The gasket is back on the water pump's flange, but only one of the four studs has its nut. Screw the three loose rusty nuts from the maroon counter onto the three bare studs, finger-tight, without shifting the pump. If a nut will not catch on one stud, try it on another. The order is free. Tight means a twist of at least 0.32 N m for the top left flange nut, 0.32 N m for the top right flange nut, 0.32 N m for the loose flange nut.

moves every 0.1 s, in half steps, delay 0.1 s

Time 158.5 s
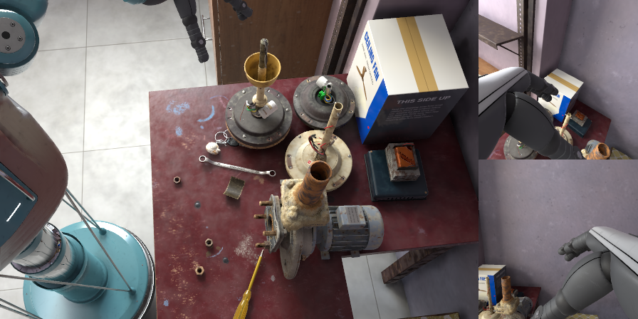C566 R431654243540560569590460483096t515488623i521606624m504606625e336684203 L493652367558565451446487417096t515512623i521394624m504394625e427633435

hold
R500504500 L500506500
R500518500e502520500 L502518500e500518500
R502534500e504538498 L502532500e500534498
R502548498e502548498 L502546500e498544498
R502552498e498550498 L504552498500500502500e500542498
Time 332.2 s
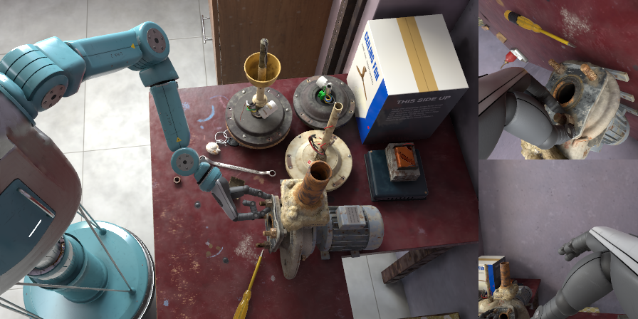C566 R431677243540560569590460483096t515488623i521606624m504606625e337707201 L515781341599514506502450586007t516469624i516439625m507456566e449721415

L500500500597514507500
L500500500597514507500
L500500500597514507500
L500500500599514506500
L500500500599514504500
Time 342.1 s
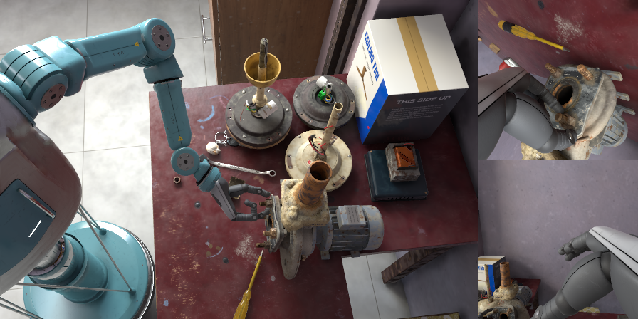C566 R431677243540560569590460483096t515488623i521606624m504606625e337707201 L515780342599514506501455589013t515473624i515433625m506457574e448721416

L504498500m500500501
hold
Lt500498500i500502500
Lt500495500i500504500
Li500505500
Lt500496500i500505500
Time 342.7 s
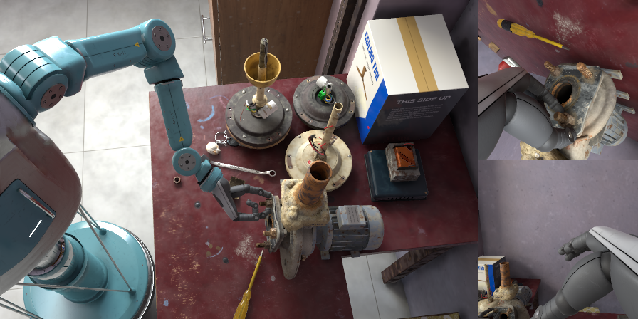C566 R431677243540560569590460483096t515488623i521606624m504606625e337707201 L516780341599514506501455589011t515471624i516434625m506457575e449721416

Lt500496500i500505500
Lt500496500i500505500
Lt500496500i500503500
Lt501485495i502515494m500500498
Lt504470486i506530485m500500497
Lt506459477i509541475m500500497
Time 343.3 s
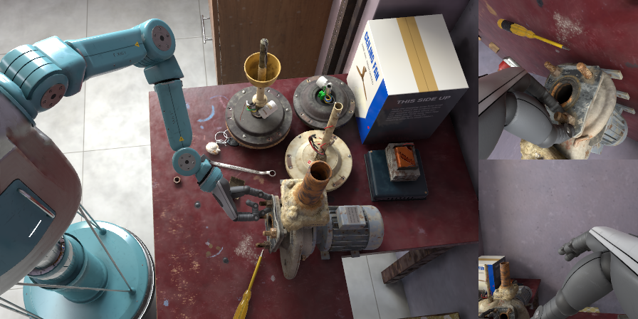C566 R431677243540560569590460483096t515488623i521606624m504606625e337708201 L516780341599514506501455589004t515467624i516439625m506457573e449721416

L500500500504500502500i509539476m500500497
L500500500522504501500t506459478i509540476m500500497
L500500498543506503500m500500497
L500500498553508504500t505460478m500500497
L498500498557510503500
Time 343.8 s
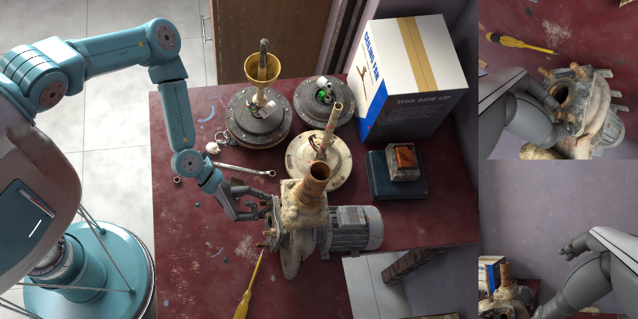C566 R431677243540560569590460483096t515488623i521606624m504606625e337707201 L516780341599514506505434575003t519466624i516440625m506456569e454717414

L498502498557508503500t501460478m500500497
L498504498557508503500
L498504498557508505500t496461478i509540475m500500497
L498504500557508505500
L498506500557508503500t492462479i509540475m500500497
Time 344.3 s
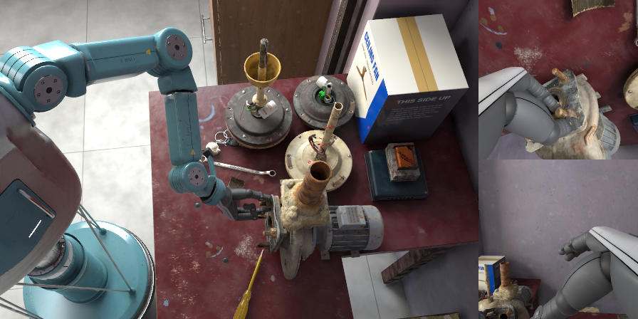C566 R431677243540560569590460483096t515488623i521606624m504606625e337707201 L516780340599514505512406532001t527464623i516440625m507456565e460719406

L496506502555506504500
L497504504534504502500t488463479m500499498
L497504506514500500500
Lt484464479
hold
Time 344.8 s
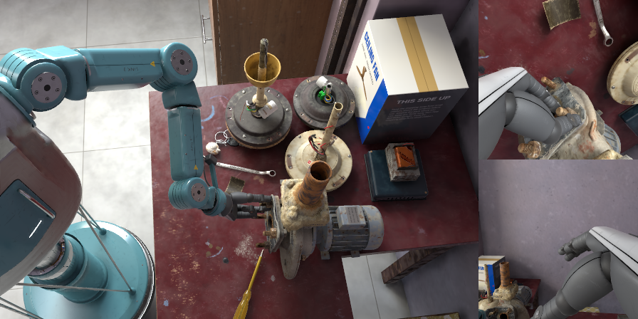C566 R431677243540560569590460483096t515488623i521606624m504606625e337707201 L516780340599514505514401507000t530463622i516441625m507455562e462722400

L497504506t483466481i508539476
L497504506506498501500t481468483i507536479
L497504506510500501500t479470484i507535480
L497504506514500500500t478471485i506534481
L497504506512500501500t478472486i506533482
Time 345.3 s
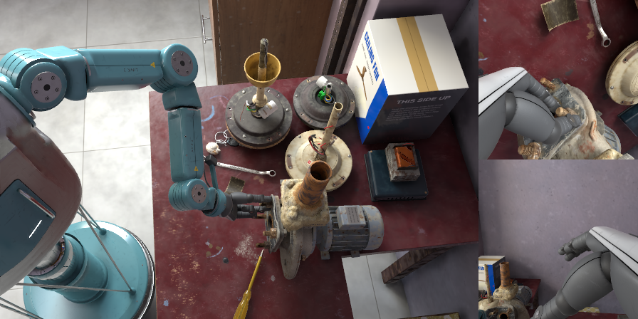C566 R431677243540560569590460483096t515488623i521606624m504606625e337708201 L516780340599515505515401502001t529464623i516440625m507455562e462722399

Lt479473487i506532483
L497502506506498499500
Lt488476488
L501492512t509494498i504521489
Lt511497500
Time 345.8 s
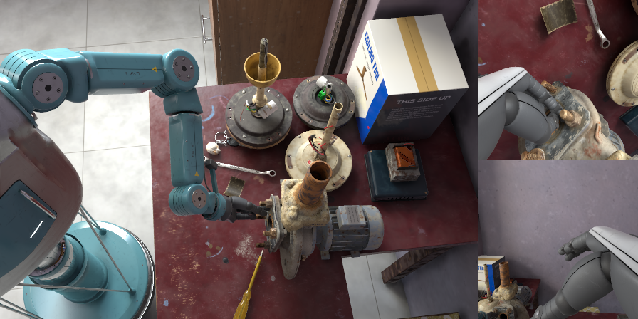C566 R431677242540560569590460483096t515488623i521606624m504606625e337707201 L516782339599516505516401499000t507445614i517448623m507455562e462723398

Li504520489
Lt509498499i504518490m500500501
Lt507509504i501507496m500500503
Lt504524508i499490501m500501506
Lt503531508i498482502m500501507
Lt505527507i499482502
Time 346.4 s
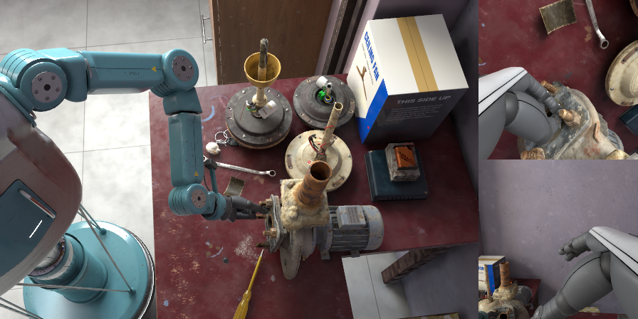C566 R431677243540560569590460483096t515488623i521606624m504606625e337707201 L515781339599515505515401498000t510457620i516441624m507455566e462723398

Lt506519503i499486501
Lt504507501i500495500m499500502
Lt502501500i500501500m499501505
L498500502t500498500
L495500507m500500502
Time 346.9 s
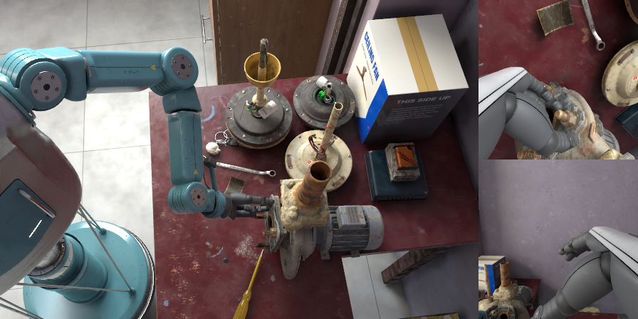C566 R431677243540560569590460483096t515488623i521606624m504606625e337708201 L516781340599515506515401498022t516479624i515427625m506456573e462723398

L493498507m500500501
L495498505
hold
hold
L502500498468496498500t500499500i500501500
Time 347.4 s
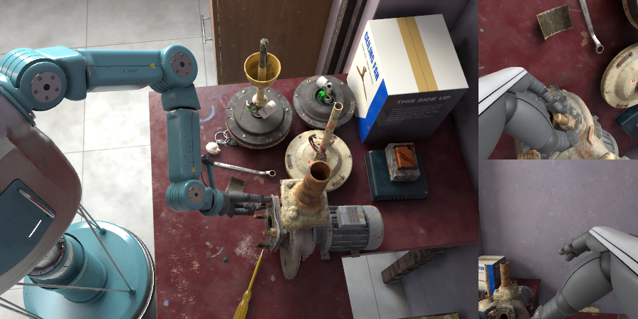C566 R431677243540560569590460483096t515488623i521606624m504606625e337708201 L514780342599514506515401498021t515478624i515428625m506457574e462722399

L502500498435490496500t500496499i500504499
L500500502421488495500t501486497i502513497m500500498
L498500500419490496500t500496499i500504499m500499500
L500500500421490495500t501489498i501511498m500500498
L500500500427490497500t499505501i499495501m500500501
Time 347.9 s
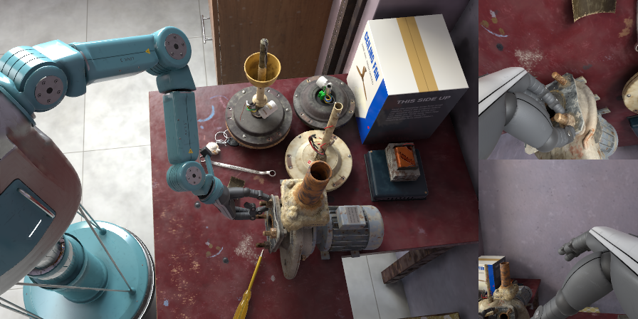C566 R431677243540560569590460483096t515488623i521606624m504606625e337708201 L515780341599514506508418556009t516470623i516435624m506457573e456717412

L504502500454494499500t499506502i499495502m500500501
L508500499482498500500t500508502i499493502
Lt500504501i499497501
Lt500501500
Lt500494500i500504500
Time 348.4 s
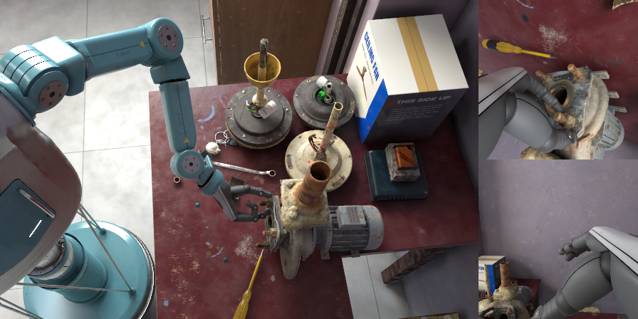C566 R431677243540560569590460483096t515488623i521606624m504606625e337708201 L516780341599515506505436577017t515476625i515431626m506457574e453718414

Lt500493500i500506500
Li500506500
Lt500495500i500506500
Lt500495500i501506500
Lt500500499i501507500
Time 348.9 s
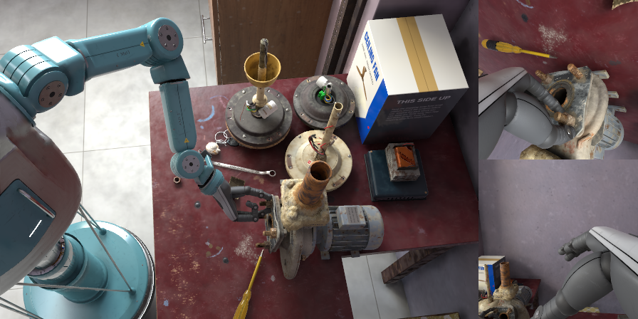C566 R431677243540560569590460483096t515488623i521606624m504606625e337707201 L516780341599515506505436577008t515469625i515437626m506457574e453718414

Lt501491497i502510497
Lt502474489i504526488m500500497
Lt505459479i508538477
Lt506457476i507540474m500500497
L500502502504500500500i506540474m500500497
